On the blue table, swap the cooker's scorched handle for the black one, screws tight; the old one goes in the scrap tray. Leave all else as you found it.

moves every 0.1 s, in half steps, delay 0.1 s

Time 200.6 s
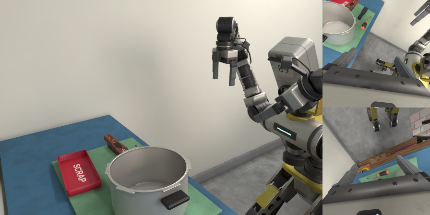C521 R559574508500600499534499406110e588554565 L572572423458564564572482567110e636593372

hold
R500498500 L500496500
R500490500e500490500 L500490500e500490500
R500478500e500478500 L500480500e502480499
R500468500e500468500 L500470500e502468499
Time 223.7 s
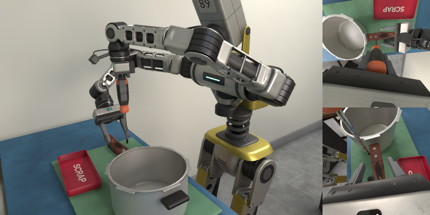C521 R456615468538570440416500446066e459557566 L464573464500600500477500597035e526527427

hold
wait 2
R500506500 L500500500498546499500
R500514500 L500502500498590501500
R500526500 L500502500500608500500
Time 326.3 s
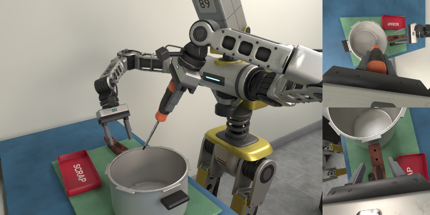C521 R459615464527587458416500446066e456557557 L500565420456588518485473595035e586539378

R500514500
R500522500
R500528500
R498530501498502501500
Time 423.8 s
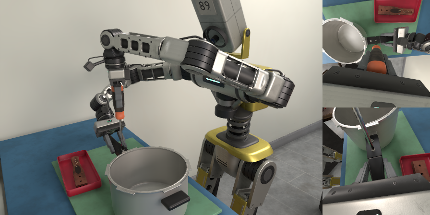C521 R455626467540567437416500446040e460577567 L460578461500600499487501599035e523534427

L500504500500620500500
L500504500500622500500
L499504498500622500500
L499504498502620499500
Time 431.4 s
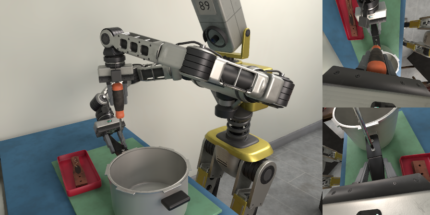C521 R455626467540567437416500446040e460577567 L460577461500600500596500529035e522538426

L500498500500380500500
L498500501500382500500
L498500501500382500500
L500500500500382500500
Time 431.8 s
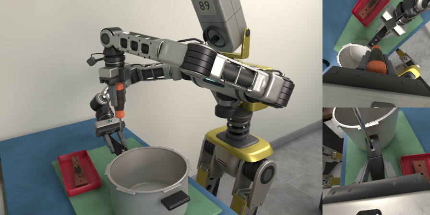C521 R455626467540567437416500446040e460577567 L460577461500600500539500592035e522536427

L499498498500380500500
L499498498500380500500e507482509
L498498501500382500500
L500500500500382500500
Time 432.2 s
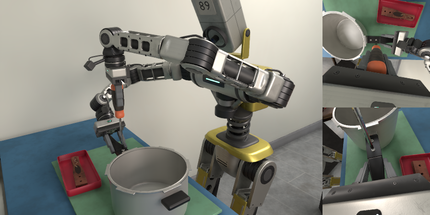C521 R455626467540567437416500446040e460577567 L460577461500600500453500588035e523533428

L500500500500382500500
L499500498500382500500
L500498500500380500500
L500498500500380500500
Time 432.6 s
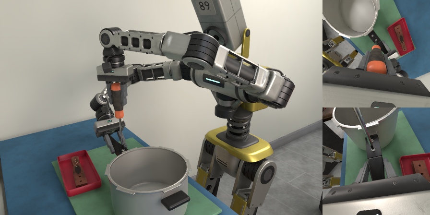C521 R455626467540567438416500446040e460577567 L460577460500600500402500521035e524530429

L500500500500382500500
L499500498500390500500
L499506498500430500500
L500512500500482500500
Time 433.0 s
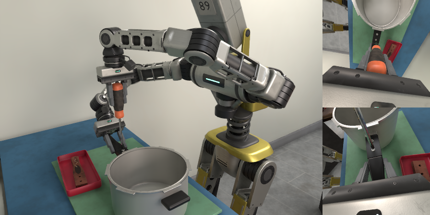C521 R455626467540567438416500446040e460577567 L460577460500600500418500443035e525528431

L500510500500544500500
L500504500500594500500
L500504500500616500500
L500504500500620500500
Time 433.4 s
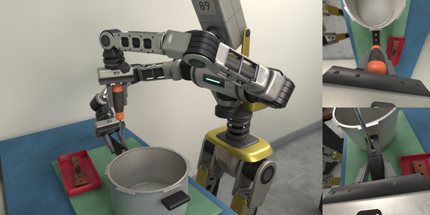C521 R455626467540567437416500446040e460577567 L460578461500600500402500480035e525529430

L498504501500620500500
L498504501500620500500
L501504502500620500500
L501504502500622500500
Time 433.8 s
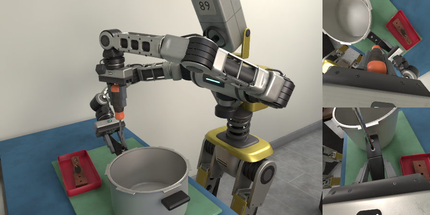C521 R455626467540567437416500446040e460577567 L460578461500600500422501562035e523532429

L500504500500622500500e498508492
L500504500502620499500
L500504500502620499500
L502504499500622500500
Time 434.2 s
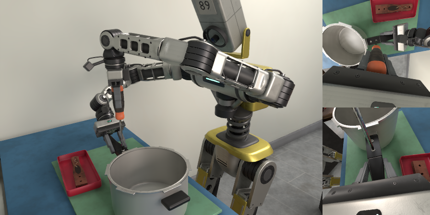C521 R455626467540567437416500446040e460577567 L460578461500600499498501600035e523534427

L502504499500622500500
L502504499500620500500
L499504498500620500500
L499504498499620498500
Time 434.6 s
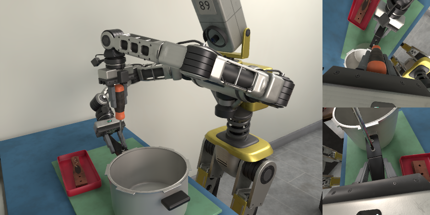C521 R455626467540567437416500446040e460577567 L460578461499600499576501565035e522537426

L499504498499620498500
L500504500500622500500
L499504498500622500500
L499504498500620500500
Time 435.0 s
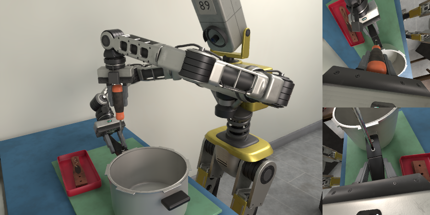C521 R455626467540567437416500446040e460577567 L460578461500600500598500483035e521539425

L499504498500620500500
L500504500500612500500
L500504500500572500500
L500504500500528500500
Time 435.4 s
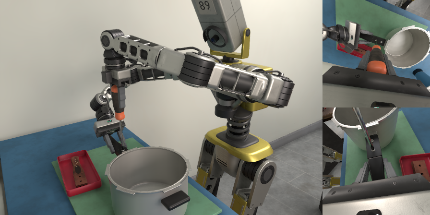C521 R455626467540567437416500446040e460577567 L460578460500600500555501417035e521541425

hold
hold
L498496501
L498490501500494500500
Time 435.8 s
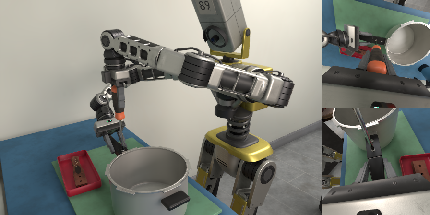C521 R455626467540567437416500446040e460577567 L460578460500600500551501414035e521542424

L500490500500452500500
L502494499500408500500
L500498500500386500500
L501498502500382500500e505484505
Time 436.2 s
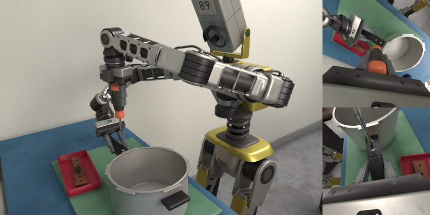C521 R455626467540567437416500446040e460577567 L460577460500600500583500445035e521540425

L501500502500382500500
L501498502500382500500
L500500500500382500500
L500500500500380500500
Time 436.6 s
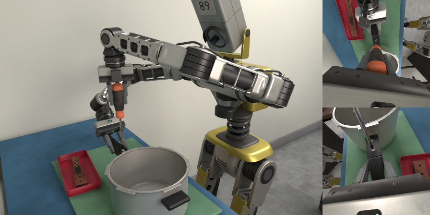C521 R455626467540567437416500446040e460577567 L460577461500600500596500529035e522538426

L500500500500380500500
L500498500500382500500
L498498501500382500500
L498500501500382500500
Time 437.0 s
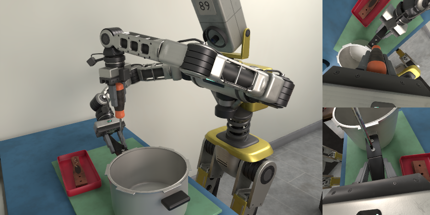C521 R455626467540567437416500446040e460577567 L460577461500600500539500592035e522536427

L500500500500382500500
L500500500500380500500
L500498500500380500500e506482507
L500498500500382500500
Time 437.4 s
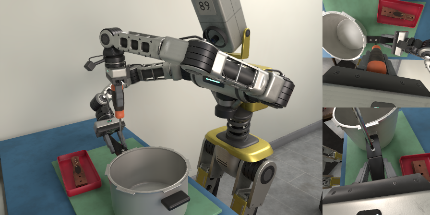C521 R455626467540567437416500446040e460577567 L460577461500600500453500588035e523534428

L499498498500382500500
L498500499500382500500
L499500498500382500500
L500500500500380500500
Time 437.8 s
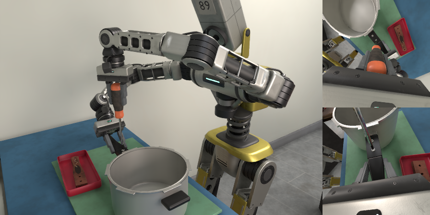C521 R455626467540567437416500446040e460577567 L460577461500600500402500521035e524531429

L500498500500380500500
L500500500500390500500
L500506500500430500500
L502512499500482500500
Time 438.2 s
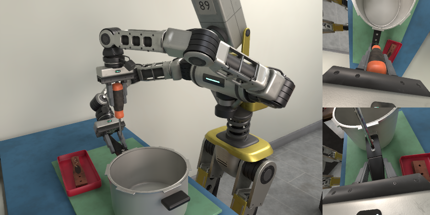C521 R455626467540567437416500446040e460577567 L460577460500600500418500443035e525528431

L502510499500544500500
L498504501500594500500
L498504501500616500500
L498504501500620500500
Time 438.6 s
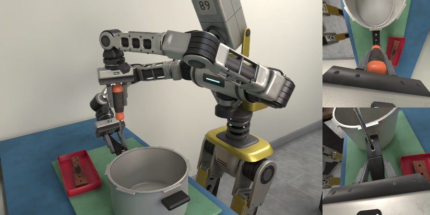C521 R455626467540567437416500446040e460577567 L460578461500600500402500480035e525529430

L500504500500620500500
L500504500500620500500
L500504500500620500500e498508494
L500504500500620500500
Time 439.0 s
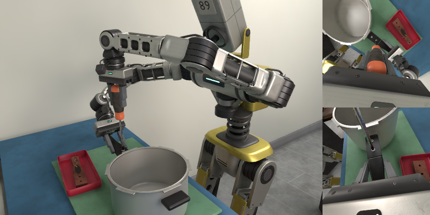C521 R455626467540567437416500446040e460577567 L460579461500600500422500563035e523533428

L500504500500620500500
L500504500500620500500
L500504500500620500500
L500504500500620500500
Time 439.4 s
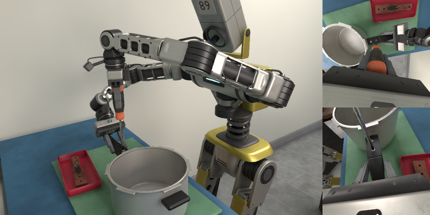C521 R455626467540567437416500446040e460577567 L460579461500600499499501600035e523535427

L502504499502618499500
L501504498502618499500
L500504500500620500500
L500504500500620500500
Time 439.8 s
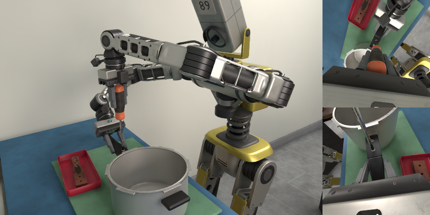C521 R455626467540567437416500446040e460577567 L460579461500600500576500565035e522537426

L500504500500620500500
L499504498500620500500
L499504498500620500500
L499504498500620500500
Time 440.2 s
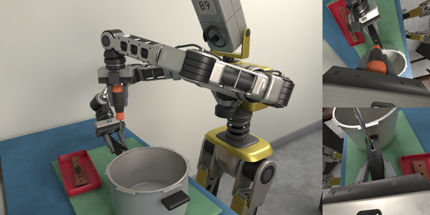C521 R455626467540567437416500446040e460577567 L460579461499600500599501483035e521540425

L499504498500620500500
L498504501500612500500
L498504501500572500500
L500504500500528500500
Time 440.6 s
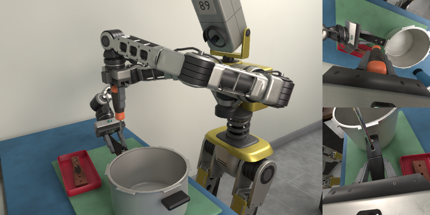C521 R455626467540567437416500446040e460577567 L460579460500600500555500416035e520542425

hold
hold
L498496501
L498490501500492500500
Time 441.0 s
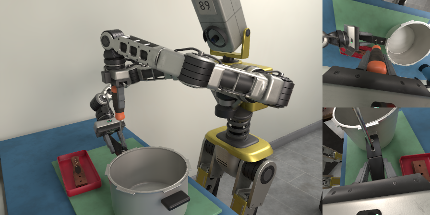C521 R455626467540567437416500446040e460577567 L460579460500600501550501414035e520542424

L500490500500452500500
L502494499500408500500
L500498500500386500500e505484503
L501498502500382500500
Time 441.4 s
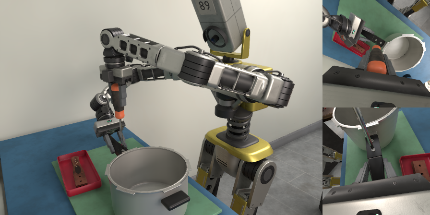C521 R455626467540567437416500446040e460577567 L460577460500600500583500444035e521541425

L501498502500380500500
L501500502500380500500
L500500500500382500500
L500500500500382500500
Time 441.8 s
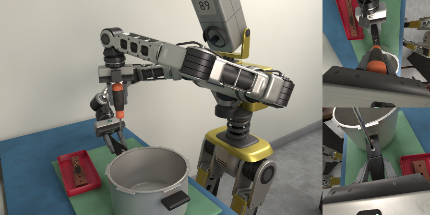C521 R455626467540567437416500446040e460577567 L460577461500600500596500529035e522538426

L500498500500382500500
L498500501500382500500
L498500501500380500500
L500500500500380500500
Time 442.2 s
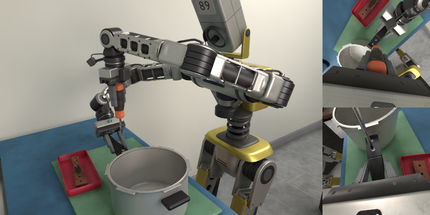C521 R455626467540567437416500446040e460577567 L460577461500600500539500592035e522536427

L500498500500382500500
L500498500500382500500
L498498501500382500500
L499500498500380500500e507482509
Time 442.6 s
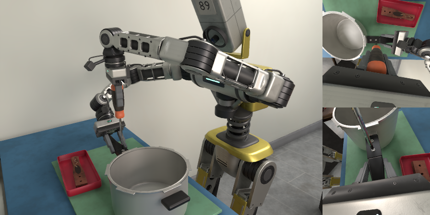C521 R455626467540567437416500446040e460577567 L460577461500600500454500589035e523534428

L499500498500380500500
L500498500500382500500
L500498500500382500500
L500500500500382500500
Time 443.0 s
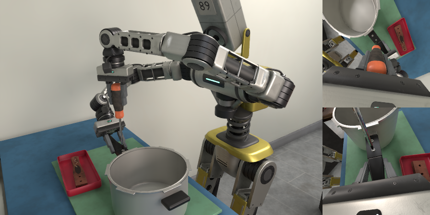C521 R455626467540567437416500446040e460577567 L460577461500600500402500521035e524531429

L500500500500382500500
L499500498500390500500
L499506498500430500500
L502512499500480500500
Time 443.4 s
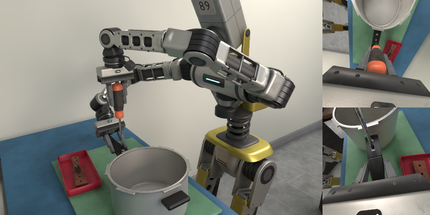C521 R455626467540567437416500446040e460577567 L460577460500600500418500443035e525528431

L500510500500540500500
L498504501500586500500
L498502501500608500500
L500504500500612500500
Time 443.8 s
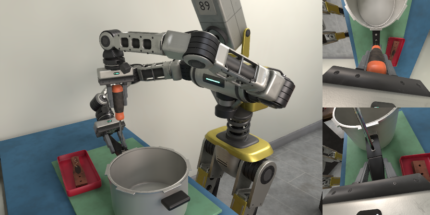C521 R455626467540567438416500446040e460577567 L460579461500600500403500476035e525529430

L500504500500612500500
L500504500500612500500
L500504500500612500500
L500504500500612500500
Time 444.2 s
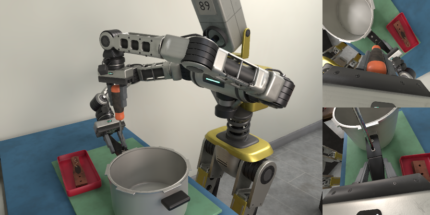C521 R455626467540567437416500446040e460577567 L460579461500600500416500555035e523532428

L500504500500612500500
L500504500500612500500
L500504500500612500500
L500504500500612500500
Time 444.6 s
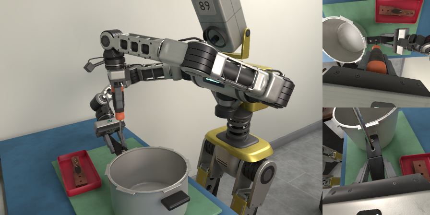C521 R455626467540567437416500446040e460577567 L460579461500600499483501599035e523535427

L500504500500612500500e498506494
L500504500502612499500
L499504498502612499500
L500504500500610500500
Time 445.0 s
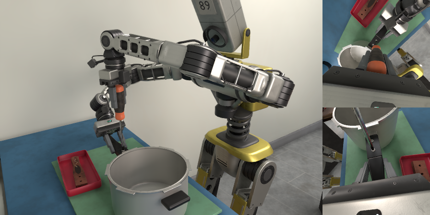C521 R455626467540567437416500446040e460577567 L460579461500600500561500580035e522537426

L502504499500610500500
L500504500500612500500
L499504498500612500500
L499504498500604500500
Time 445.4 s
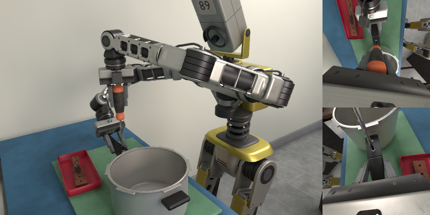C521 R455626467540567437416500446040e460577567 L460579461500600500599500511035e521539425

L499504498500566500500
L500504500500526500500
hold
hold
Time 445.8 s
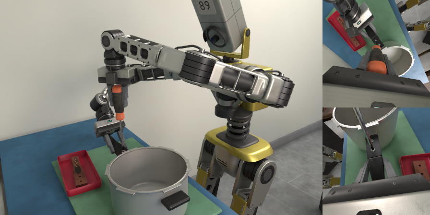C521 R455626467540567437416500446040e460577567 L460579461499600500596501472035e521540425

L500504500500548500500
L499504498500594500500
L498504499500612500500
L498504499499606498500
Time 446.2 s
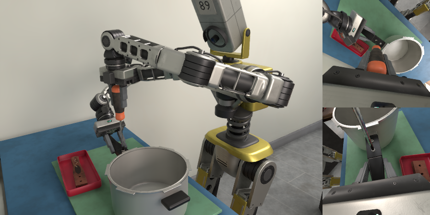C521 R455626467540567437416500446040e460577567 L460579460499600500575501434035e521541424

L498504501500570500500
L500504500500530500500
hold
hold
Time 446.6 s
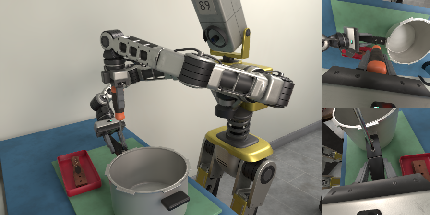C521 R455626467540567437416500446040e460577567 L460579460500600501544501410035e520542425

L500500500498502501500
L500496500498498501500
L500490500500484500500
R500500500500498500520 L500484500500466500500
L500482500500444500500
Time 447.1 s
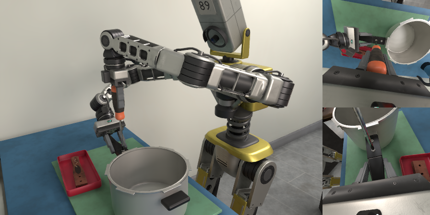C521 R455626467540567437416500446040e460577567 L460578460500600500549500413035e520542425

R500498500 L500482500500426500500
R501496502 L500484500500410500500
R499490502 L500486500500398500500
R497484503 L500486500500394500500
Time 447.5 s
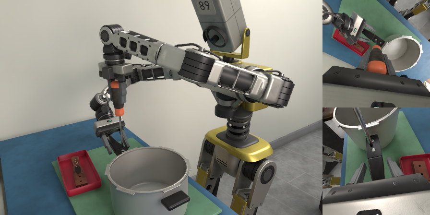C521 R455626467541567438416500445060e460576567 L460574460500600500586500448035e521539426

R497478505 L501486502500394500500
R497470505 L500486500500394500500e505480511
R497466505 L500486500500394500500
R498464507498502499500 L500486500500392500500
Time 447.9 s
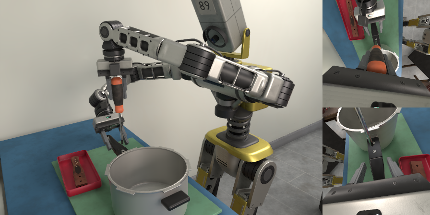C521 R455621468541567438416500445060e460575568 L460572460500600500597500524035e522536428

R498462509493506496480e509486524 L498486501500392500500
R499460511486512494500e515490537 L499486502500394500500
R501458512479514491500 L501488502500396500500
R504456515472516489500 L502492499504402499500
